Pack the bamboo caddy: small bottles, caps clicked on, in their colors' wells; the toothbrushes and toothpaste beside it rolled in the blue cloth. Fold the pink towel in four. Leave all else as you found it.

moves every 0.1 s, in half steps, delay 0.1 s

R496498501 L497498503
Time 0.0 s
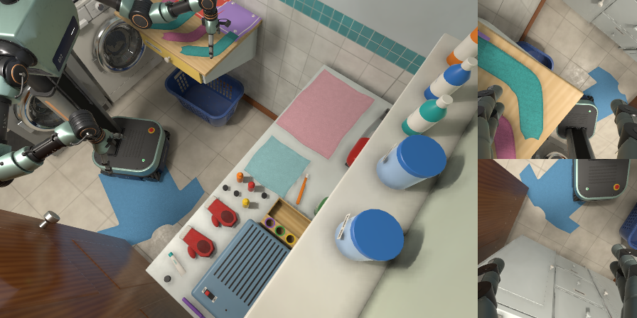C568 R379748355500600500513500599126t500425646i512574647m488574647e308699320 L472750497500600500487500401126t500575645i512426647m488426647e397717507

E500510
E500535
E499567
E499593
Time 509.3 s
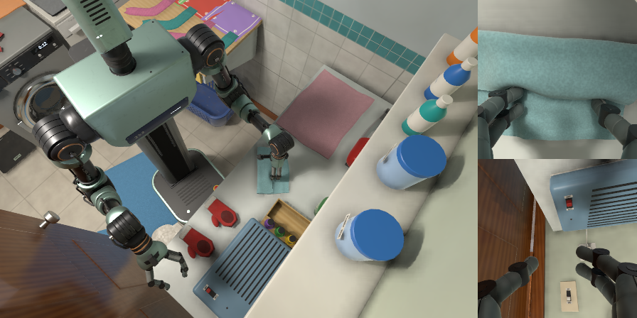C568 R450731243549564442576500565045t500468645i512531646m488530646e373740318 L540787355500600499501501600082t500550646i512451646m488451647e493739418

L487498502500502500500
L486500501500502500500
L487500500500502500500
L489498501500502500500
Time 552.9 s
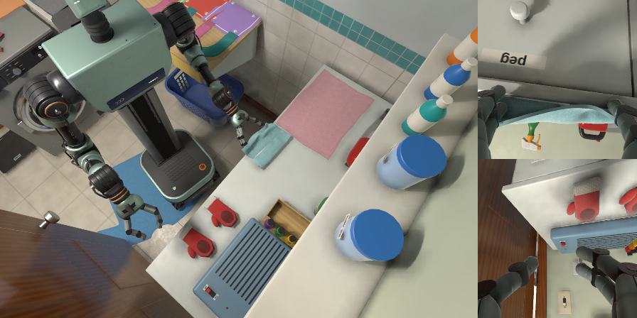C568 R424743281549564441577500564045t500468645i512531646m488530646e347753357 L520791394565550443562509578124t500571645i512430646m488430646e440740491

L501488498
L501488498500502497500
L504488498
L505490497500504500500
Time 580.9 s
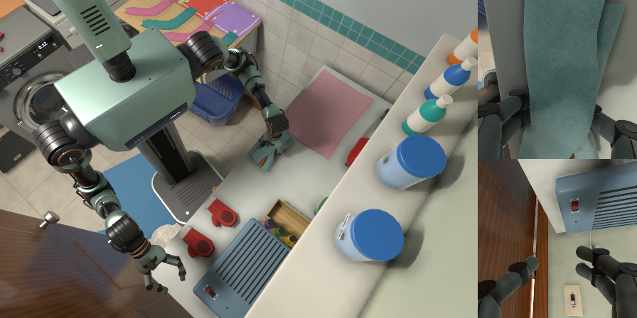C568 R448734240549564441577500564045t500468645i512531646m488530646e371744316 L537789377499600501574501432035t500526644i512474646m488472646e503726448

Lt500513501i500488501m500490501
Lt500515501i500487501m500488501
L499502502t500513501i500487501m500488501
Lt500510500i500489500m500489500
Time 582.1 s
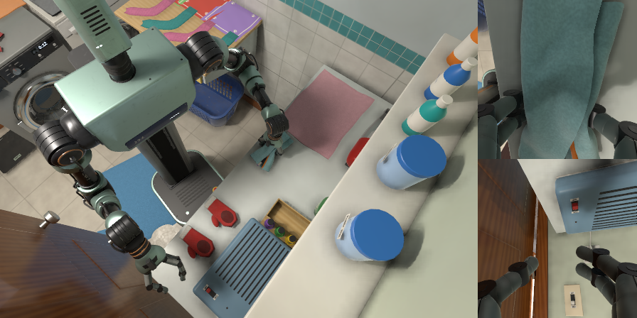C568 R448735240549564441577500564045t500468645i512531646m488530646e371744316 L537789377499600501574501432038t500526643i512471645m488471645e503726448

Lt500497501i500506500m500507500
Li500502501m500503501
L499502502t500503503i500500502m500501502
Lt500503502i500499502m500500502
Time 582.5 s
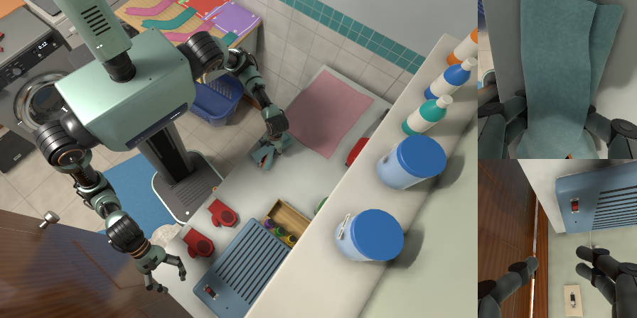C568 R448735240549564441577500564045t500468645i512531646m488530646e371744316 L537790377499600501574501432019t500517642i512482644m488481644e502726448

Lt500504502i500498502
Lt500503502
L500502500t500503501m500498501
Lt500506502i500494502m500495502
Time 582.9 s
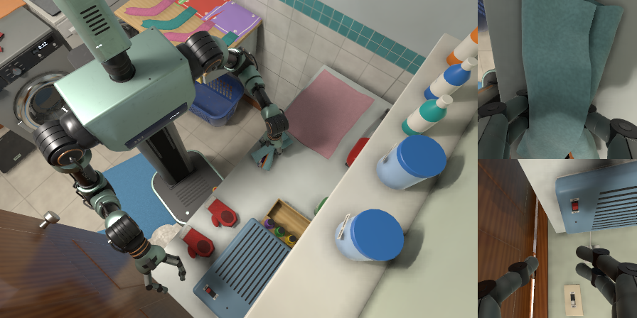C568 R448734240549564441577500564045t500468645i512531646m488530646e371744316 L537789377500600501574501432019t500519643i512482645m488482645e503726448

Lt500510502i500490502m500491502
Lt500511502i500489501m500490501
Lt500510501i500489501m500489501
L497504503t500509501i500490501m500490501
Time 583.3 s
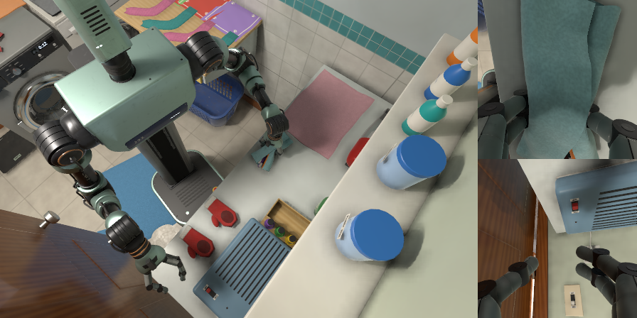C568 R448735240549564441577500564045t500468645i512531646m488530646e371744316 L537789377500600500574501432029t500524645i512478646m488477646e503726448

Lt500508501i500492501m500492501
L497502503t500507501i500493501m500493501
Lt500499500i500500501m500500501
Lt500488498i500509499m500509499
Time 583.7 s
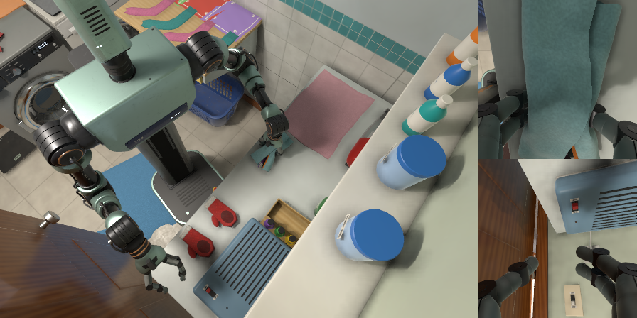C568 R448735240549564441577500564045t500468645i512531646m488530646e371744316 L537789377500600500574500432044t500532645i512470646m488470646e503726448

Lt500479495i500516497m500516497
Lt500478493i500518495m500518495
L500502500t500482494i500516496m500516496
Lt500489497i500511498m500512498
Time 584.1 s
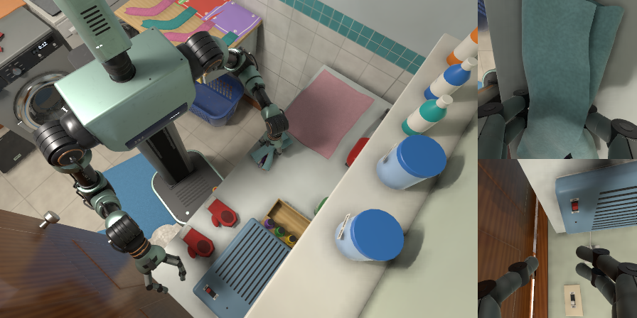C568 R448735240549564441577500564045t500468645i512531646m488530646e371744316 L537789377499600501574501432017t500516642i512482644m488481644e503726448

L499500502t500496500i500505500m500505500
Lt500500502i500501501m500502501
L499502502t500501502i500500501m500501501
Lt500502502i500499501m500500501
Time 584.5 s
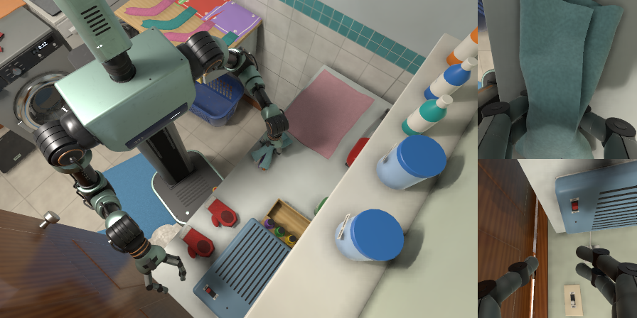C568 R448734240549564441577500564045t500468645i512531646m488530646e371744316 L537789377500600500574501432008t500512642i512487644m488486644e502726448

L499504502t500503501i500499501m500499501
Lt500503501i500499501m500499501
L499504502
L499502502t500504502i500498502m500497502
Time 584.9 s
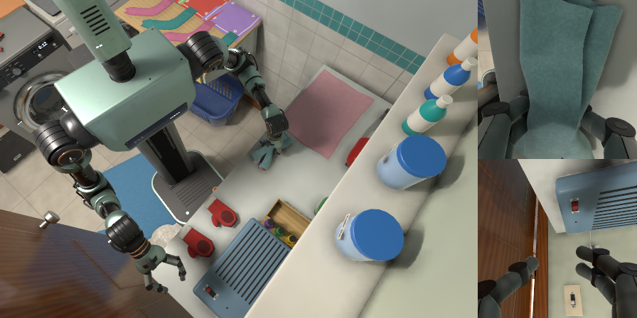C568 R448734240549564441577500564045t500468645i512531646m488530646e371744316 L537789377500600500574500432010t500514643i512486645m488486645e502726448

Lt500503501i500498501m500498501
Lt500494498i500504499m500504499
Lt500486494i500510496m500511496
Lt500483493i500513495m500513495
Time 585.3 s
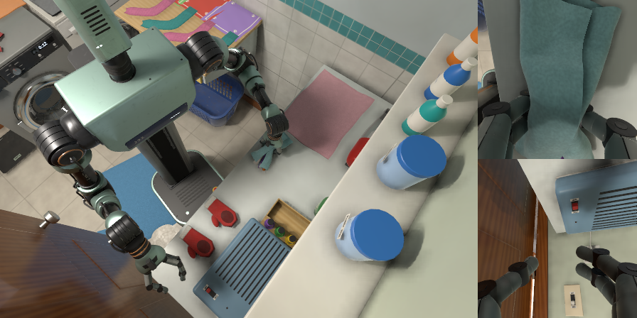C568 R448735240549564441577500564045t500468645i512531646m488530646e371744316 L537789377500600500574501432012t500515643i512486645m488486645e503726448

hold
Lt500486494i500511496m500512496
L499502502t500486494
hold
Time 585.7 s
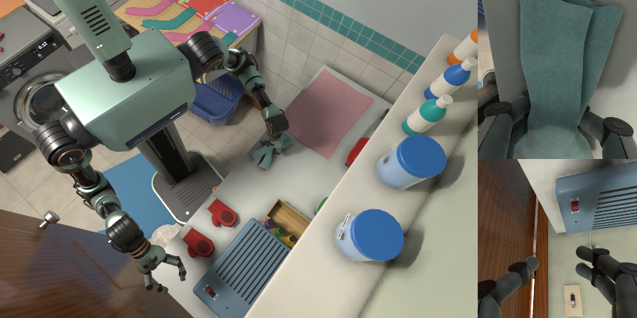C568 R448735240549564441577500564045t500468645i512531646m488530646e371744316 L537789377500600500574501432005t500511643i512489644m488488644e502726448

L499504502t500485493
Li500512496
Lm500512496
L499502502
hold
Lm500513495
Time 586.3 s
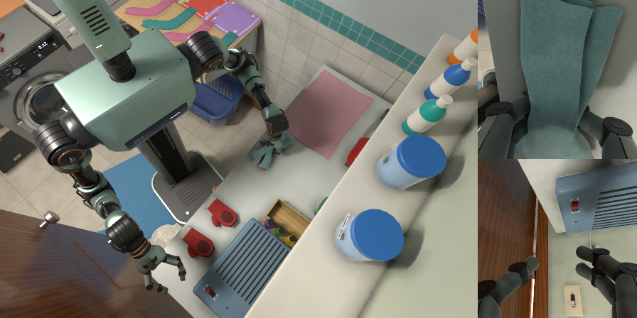C568 R448735240549564441577500564045t500468645i512531646m488530646e371744316 L537789377500600501574501432005t500511643i512489645m488488645e503726448

hold
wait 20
L489496485500494500500
L479492472498488499500
L474490463498482499500t500484493i500512495
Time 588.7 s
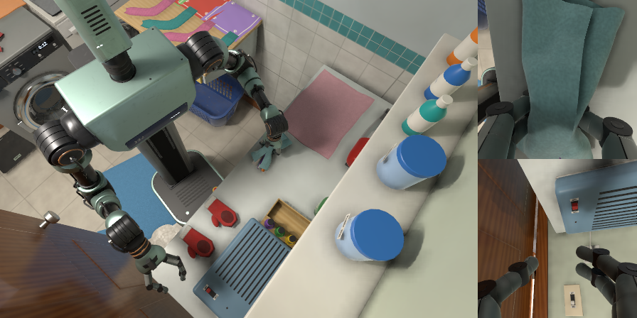C568 R449735240549564441577500564045t500468645i512531646m488530646e371744316 L536789375500600500576501435005t500511643i512489645m488489645e501728446

L471492460500478500500
L471494463500476500500
L473496467500474500500t500484492i500512495m500513495
L477498468499474502500i500513495
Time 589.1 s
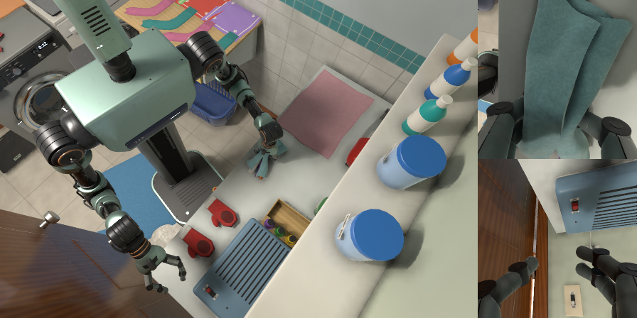C568 R448735240549564441577500564045t500468645i512531646m488530646e371744316 L530788367500600500585500448004t500511643i512489645m488489645e492737437

L479500469499476502500t500484492
L479498472500474500500
L481498473500474500500m500514495
L482498475499474502500
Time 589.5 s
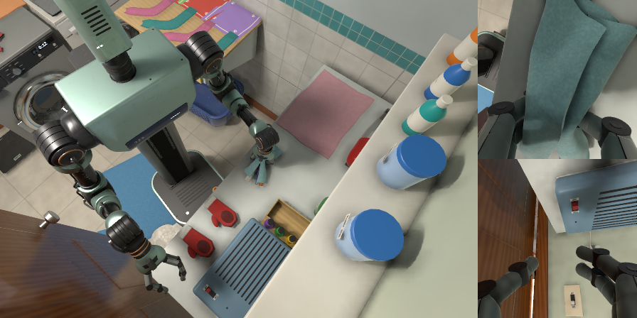C568 R448735240549564441577500564045t500468645i512531646m488530646e371744316 L526788360499600499594501465004t500511643i512490645m488489645e484742427

L482498475499474502500
L482498475499474502500t500483492
L484500476497474503500
L484498476497474503500
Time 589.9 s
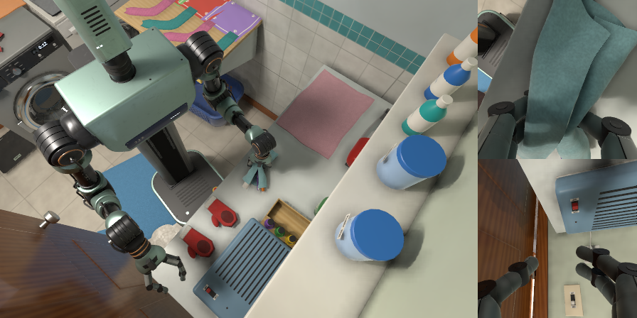C568 R448735240549564441577500564045t500468645i512531646m488530646e371744316 L522788354498600498599502484003t500511644i512490645m488490646e478744419

L484498476497474503500i500513495m500514494
L484498479497476503500t500483491
L485498480497476503500
L485498480497474503500i500513494
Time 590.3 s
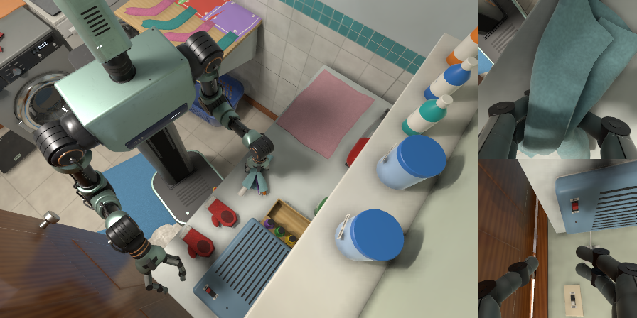C568 R448735240549564441577500564045t500468645i512531646m488530646e371744316 L519788349496600496600504502003t500510644i512490645m488489646e474745413

L487498478497474503500
L488498480497474503500
L488498480497474503500
L490498481499474504500
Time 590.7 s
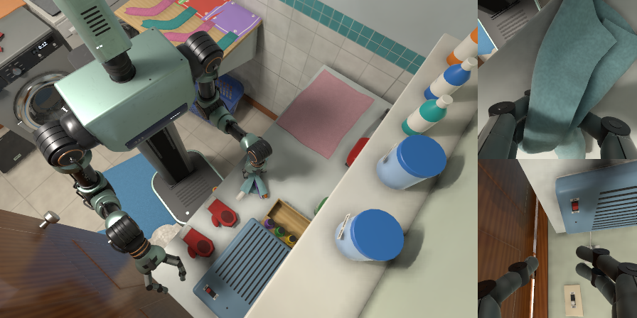C568 R448735240549564441577500564045t500468645i512531646m488530646e371744316 L516788344494600493597507522003t500510644i512491645m488490646e470746408

L490498481499474504500
L488498483499474504500
L491498482498474506500
L493498484498476506500
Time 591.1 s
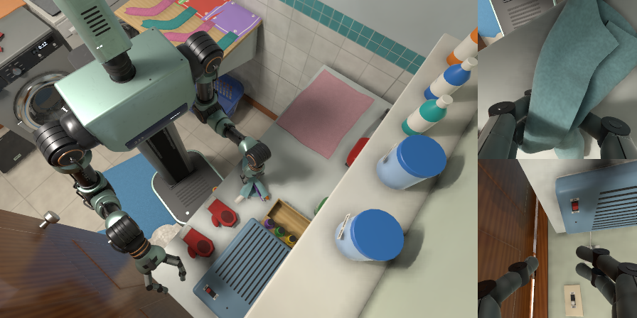C568 R448735240549564441577500564045t500468645i512531646m488530646e371744316 L514788340493599491591510540003t500510644i512491645m488490646e468746404

L493498484498476506500
L494498482499474504500
L496498483499474504500
L496498483498476506500
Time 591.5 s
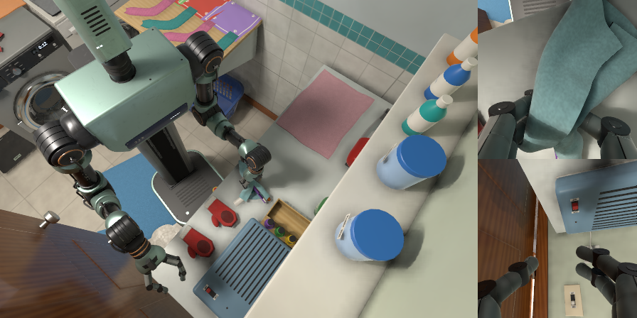C568 R448735240549564441577500564045t500468645i512531646m488530646e371744316 L513788336491599489582514556003t500510644i512491645m488490646e467746401

L497498482498474506500
L500498482501474506500
L503498481501474506500
L507498482502478504500
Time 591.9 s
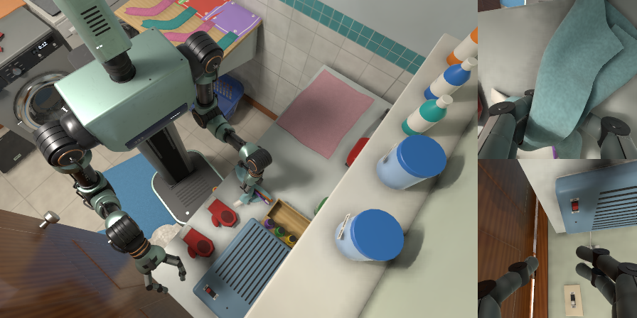C568 R448735240549564441577500564045t500468645i512531646m488530646e371744316 L513787331489598487569518570003t500510644i512491645m488490646e468745398

L508498484500480503500
L506498487500484503500
L505498491500488503500
hold
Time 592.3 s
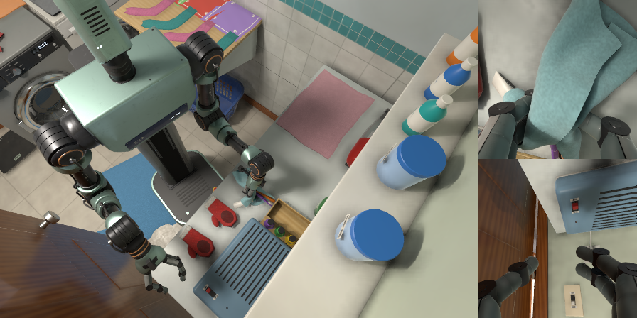C568 R448735240549564441577500564045t500468645i512531646m488530646e371744316 L514788328488598486559519579003t500510644i512491645m488490646e470745395

hold
hold
hold
L502498504498504499500
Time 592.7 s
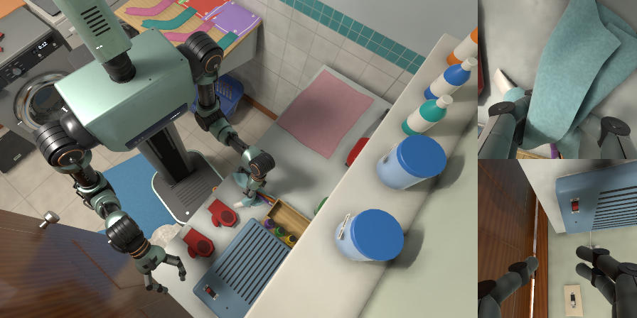C568 R448735240549564441577500564045t500468645i512531646m488530646e371744316 L515787327488598485557519580003t500510644i512491645m488489646e470745395

L504498508500510497500
L505498512500516497500
L506498515498520496500
L507500516498524496500
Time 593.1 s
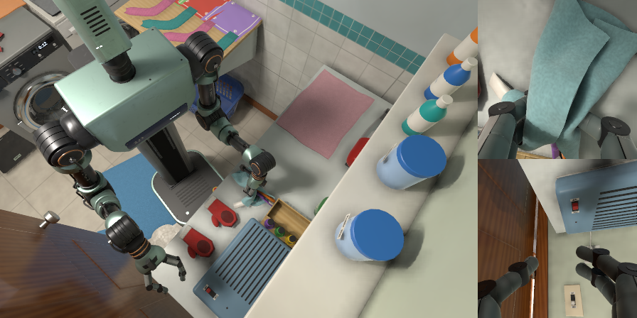C568 R448735240549564441577500564045t500468645i512531646m488530646e371744316 L516787329488598486565518574003t500510644i512491645m488490646e471745396

L507500516499524494500
L507498516499524494500
L506498518498524496500
L506498518498524496500
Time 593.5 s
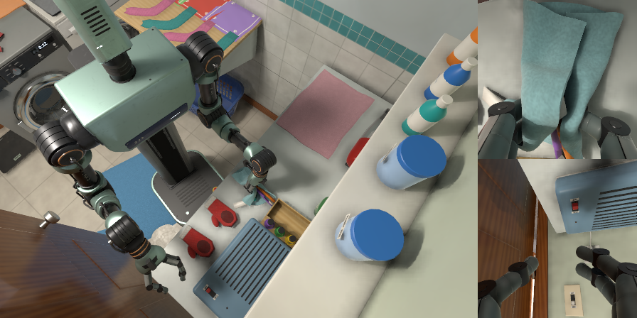C568 R448735240549564441577500564045t500468645i512531646m488530646e371744316 L517787332489599487578516561003t500510644i512490645m488490646e473746398

L507498516499526494500
L507498516499526494500
L506498515498524496500
L506498515500524497500
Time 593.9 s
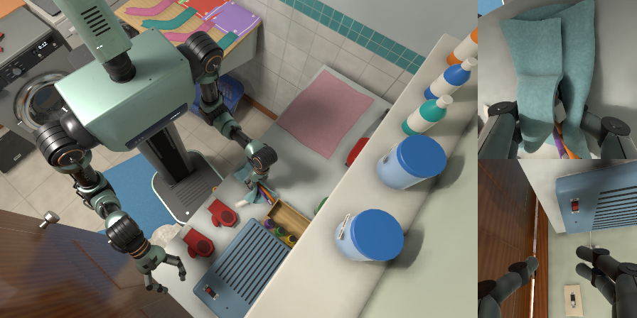C568 R448735240549564441577500564045t500468645i512531646m488530646e371744316 L519787335491599488588514545003t500510644i512490645m488491646e474746402

L507498516500526497500
L507498516498526496500
L507498516499526494500
L506498515501524496500
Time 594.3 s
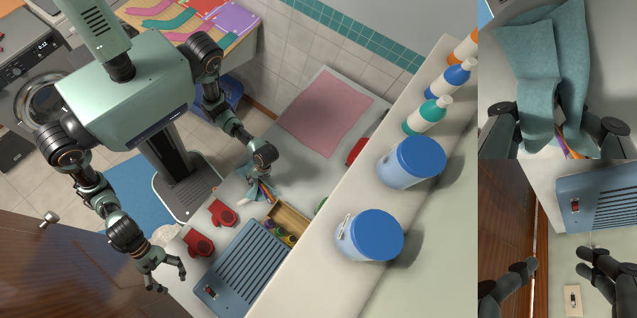C568 R448735240549564441577500564045t500468645i512531646m488530646e371744316 L521787339491599489595512528003t500510644i512490645m488491645e476746405

L506498515500524497500
L507500516498524496500
L507500516499526494500
L506498518501526496500
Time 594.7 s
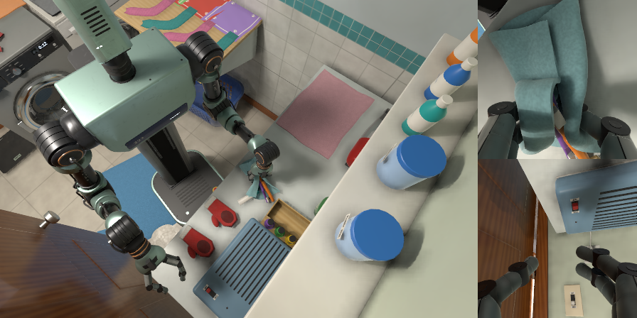C568 R448735240549564441577500564045t500468645i512531646m488530646e371744316 L522788342492599491599509510002t500510644i512490645m488491645e478746408

L506498518500524497500
L507498519500524497500
L509498518501524496500
L507498516501524496500
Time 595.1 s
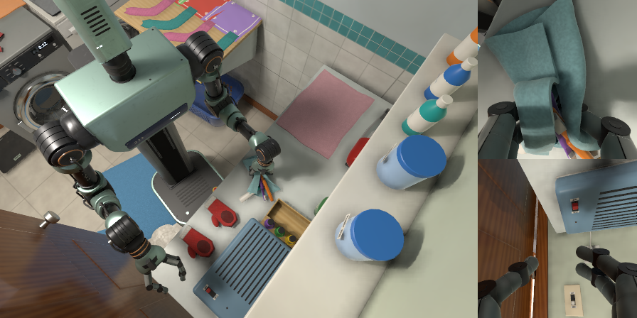C568 R448735240549564441577500564045t500468645i512531646m488530646e371744316 L524787345493600493599506492002t500510644i512490645m488491645e480745411

L506498518501526496500
L506498518501526496500
L507500519503524497500
L509500520503526497500
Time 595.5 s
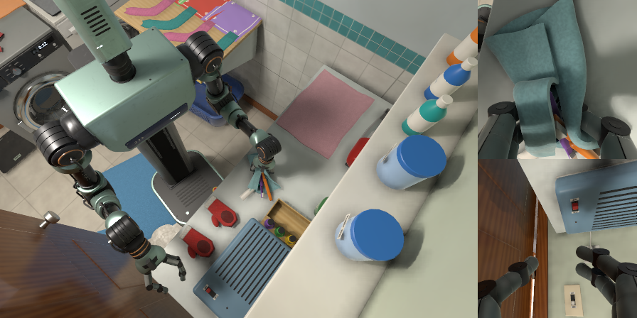C568 R448735240549564441577500564045t500468645i512531646m488530646e371744316 L526787349495600494596503474002t500510644i512490645m488491645e482745414

L509498523501526496500
L511498525501524496500
L511500527503524497500
L514500533503524497500
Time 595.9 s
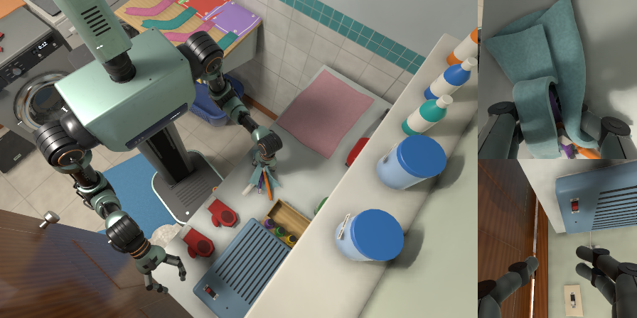C568 R448735240549564441577500564045t500468645i512531646m488530646e371744316 L528788354497600497590501456002t500510644i512490645m488491645e484744419

L516498540503524497500
L520498545503522497500
L521500546503520497500
L518500538501516498500
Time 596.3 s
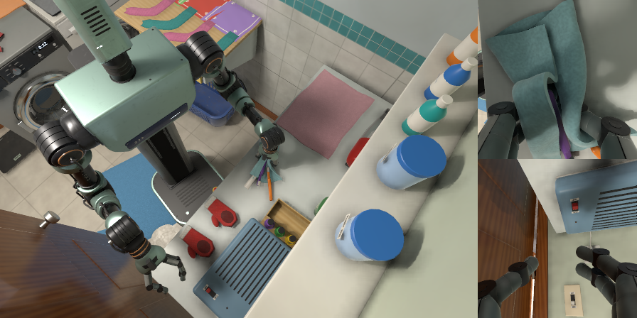C568 R448735240549564441577500564045t500468645i512531646m488530646e371744316 L532788362499600499581500442002t500510644i512490645m488491645e490740428

L511498530501512498500
L506498515
L501498506
L499498502
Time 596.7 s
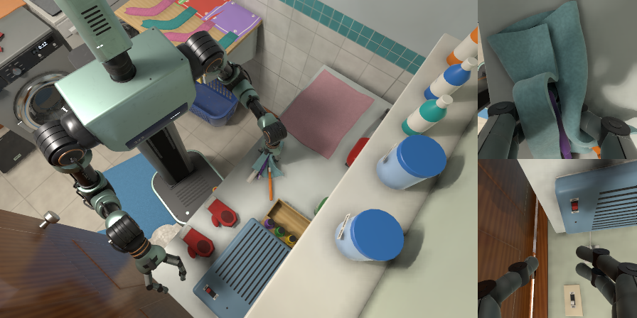C568 R448735240549564441577500564045t500468645i512531646m488530646e371744316 L535788367500600500577500436002t500510644i512490645m488491645e495736436

hold
Lt500484492
Lt500485493i500513495m500511495
Li500512495
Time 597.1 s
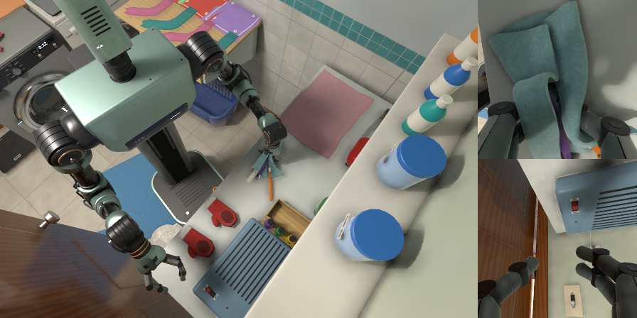C568 R448735240549564441577500564045t500468645i512531646m488530646e371744316 L535788367500600500577500436002t500510644i512490645m488491645e495736436

Lt500489495i500509496m500507496
L497500500t500498499i500502499m500500499
Lt500505501i500497501m500495501
Lt500506502i500496501m500495501
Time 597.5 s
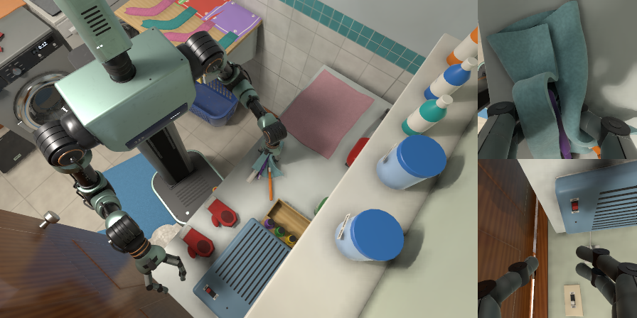C568 R448735240549564441577500564045t500468645i512531646m488530646e371744316 L535788367500600500577500436005t500511644i512489646m488490646e495736436

Lt500505502i500496501m500495501
Lt500506501i500494500m500494501
Lt500508500i500494500m500494500
Li500496500m500496500
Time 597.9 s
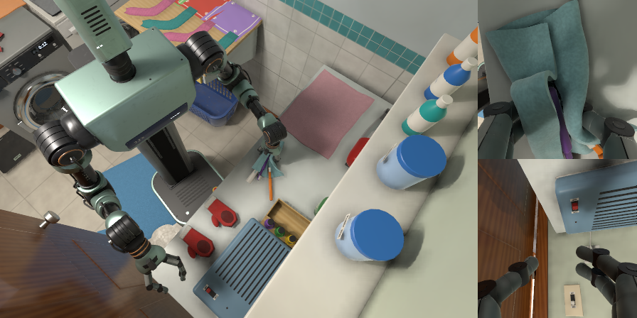C568 R448735240549564441577500564045t500468645i512531646m488530646e371744316 L535788367500600500577500436017t500518646i512483647m488484647e495736436

Lt500502500
Lt500502500i500497500m500496500
Lt500503500i500495500m500495500
Lt500503500
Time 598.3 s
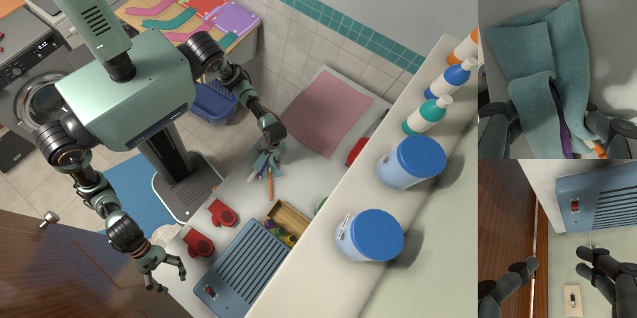C568 R448735240549564441577500564045t500468645i512531646m488530646e371744316 L535788367500600500577500436026t500523646i512480647m488479647e495736436

hold
Lt500503500i500497500m500497500
Lt500505500i500495500m500495500
hold
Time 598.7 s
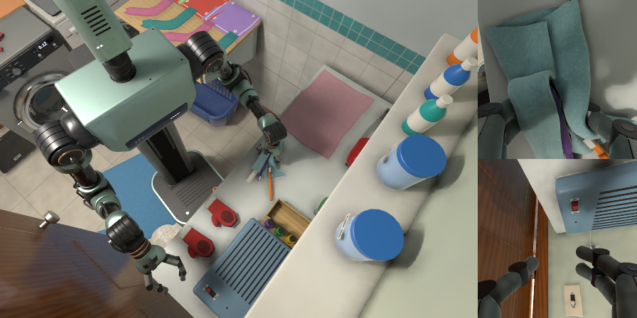C568 R448735240549564441577500564045t500468645i512531646m488530646e371744316 L535788367500600500577500436033t500526646i512475647m488475647e495736436

hold
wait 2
Lt500503500i500497500m500497500
Lt500505500i500495500m500495500
Lt500504500
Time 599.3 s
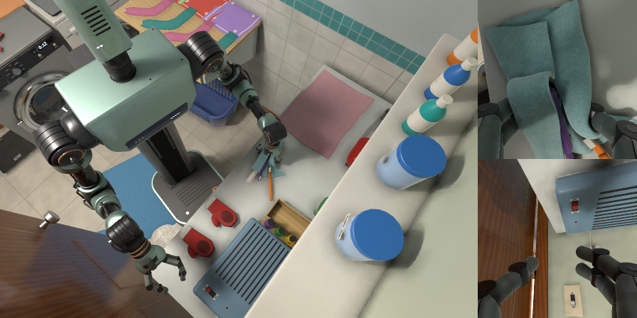C568 R448735240549564441577500564045t500468645i512531646m488530646e371744316 L535788367500600500577500436043t500531646i512471647m488470647e495736436

hold
Lt500503500i500497500m500497500
Lt500505500i500495500m500495500
hold
hold
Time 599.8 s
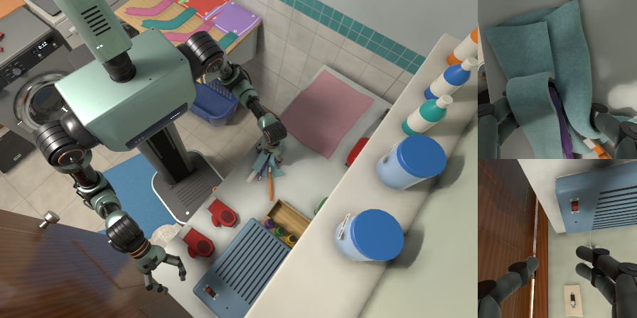C568 R448735240549564441577500564045t500468645i512531646m488530646e371744316 L535788367500600500577500436053t500536646i512466647m488466647e495736436

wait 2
Lt500503500i500497500m500497500
Lt500505500i500495500m500495500
Li500495500
hold
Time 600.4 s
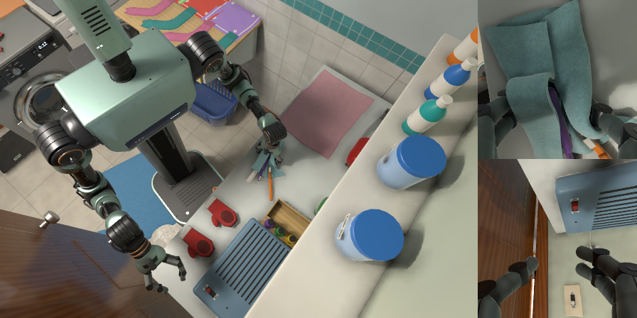C568 R448735240549564441577500564045t500468645i512531646m488530646e371744316 L535788367500600500577500436064t500541646i512460647m488460647e495736436

hold
hold
Lt500503500i500497500m500497500
Lt500505500i500495500m500495500
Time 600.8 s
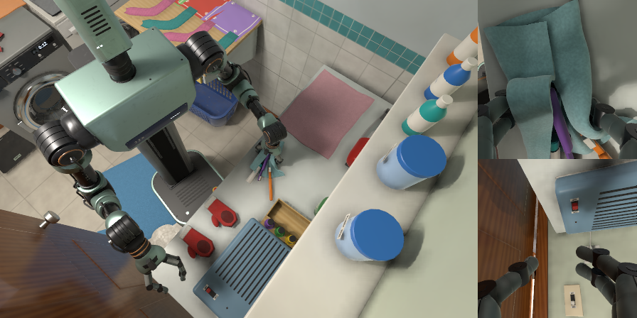C568 R448735240549564441577500564045t500468645i512531646m488530646e371744316 L535788367500600500577500436068t500543646i512458647m488458647e495736436

hold
hold
Lt500503500i500497500m500497500
L499496502t500505500i500495500m500494500
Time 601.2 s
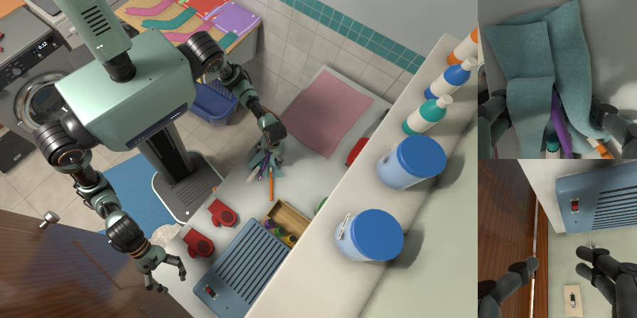C568 R448735240549564441577500564045t500468645i512531646m488530646e371744316 L535788367500600500577500436077t500548646i512453647m488454647e495736436

Lt500503500i500497500m500497500
L499494502t500508500i500492500m500492500
L499492502t500502500i500497500m500498500
L499490502t500510500i500490500m500490500
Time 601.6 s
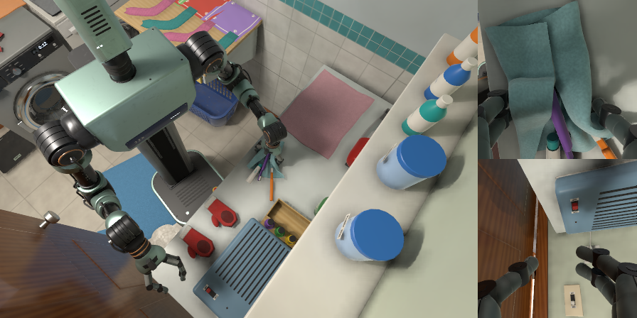C568 R448735240549564441577500564045t500468645i512531646m488530646e371744316 L535787367500600500577500436088t500553646i512448647m488448647e495736436

L500484500t500501500i500498500m500498500
L500454497t500510500i500491500m500491500
L497422495t500501500i500499500m500499500
L497412495t500509500i500492500m500492500
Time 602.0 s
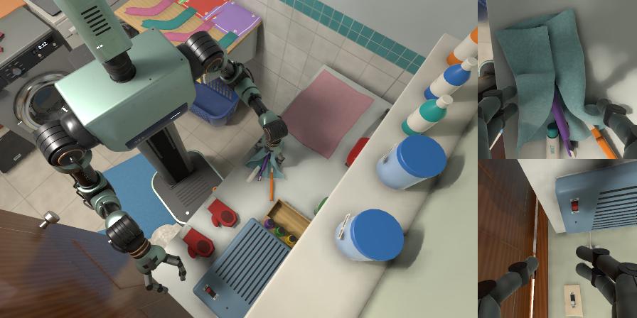C568 R448735240549564441577500564045t500468645i512531646m488530646e371744316 L535780367500600500577500436102t500560646i512441647m488441647e498735437

L498426496
L498454499
L497480500
hold
